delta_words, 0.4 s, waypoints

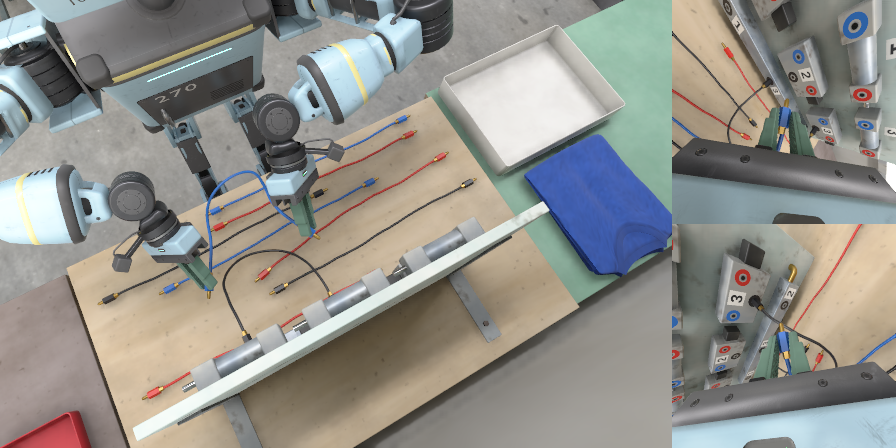R -225 787 134, 44 70 -56, -79 61 13, 15. L -32 734 230, 24 70 -67, -32 -60 -74, 15. Base. Camera 1853, 3 95 30, 100 -3 0

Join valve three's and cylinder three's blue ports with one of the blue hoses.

R right 82 down 2 near 30 tipnear 5 ccw 23 tipright 16 close 15 L left 89 up 43 near 113 tipnear 17 cw 23 tipleft 5 close 15 B500500500
